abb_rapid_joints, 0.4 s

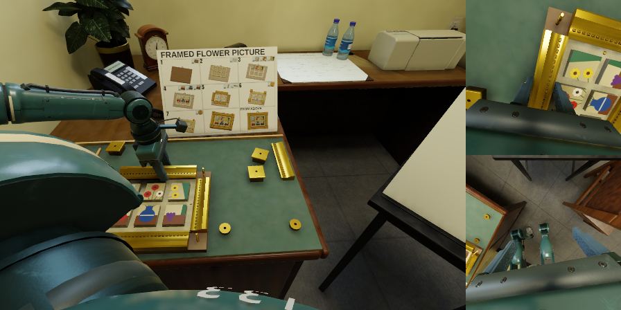R joints 116 50 -92 116 -68 98 -112, 373 -185 1047, 0 0 -100, 0 -100 0, 110. L joints 58 96 -80 110 90 -62 -39, 327 471 803, 7 -9 -99, -78 -62 0, 39. Torso joints 340. Base. Head 37 43. Camera 95 50 1273, 58 44 -68, 61 -80 0
T_ROB_R: MoveAbsJ [115.5,49.7,-92.5,116.5,-67.5,97.7,-112.0], vmax, fine, tool0;
T_ROB_R: g_MoveTo 110.0;
T_ROB_L: MoveAbsJ [57.8,96.4,-80.5,109.5,90.3,-62.3,-39.1], vmax, fine, tool0;
T_ROB_L: g_MoveTo 39.5;
Set_torso [339.9];
Set_base [0.0,0.0,0.0];
Set_head [37.3,43.0];

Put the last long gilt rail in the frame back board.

T_ROB_L: MoveAbsJ [56.7,95.5,-81.3,108.7,89.5,-60.6,-38.9], vmax, fine, tool0;
T_ROB_L: g_MoveTo 29.5;
Set_head [37.1,43.0];
